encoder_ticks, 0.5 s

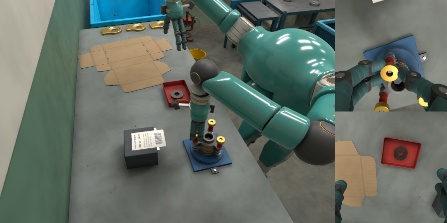R joints 150 87 -85 107 126 -109 -33, 400 -259 272, 0 0 -100, 0 100 0, 126, tips 0 -75 146, 12 74 147, -12 74 147. L joints 123 59 -71 102 -74 97 -52, 487 104 124, 1 0 -100, -55 -84 0, 16, tips 0 17 145, 12 -16 146, -12 -17 145. Torso joints 385. Base. Camera 778 530 715, -29 -66 -70, -91 42 -1
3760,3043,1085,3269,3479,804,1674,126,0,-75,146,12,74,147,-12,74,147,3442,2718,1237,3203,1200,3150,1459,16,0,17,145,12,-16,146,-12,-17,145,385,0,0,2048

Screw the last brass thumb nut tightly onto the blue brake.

3757,3043,1084,3271,3479,806,1674,126,0,-75,146,12,74,147,-12,74,147,3392,2705,1301,3205,1171,3193,706,1,0,-2,136,12,-1,140,-12,-3,140,386,0,0,2048
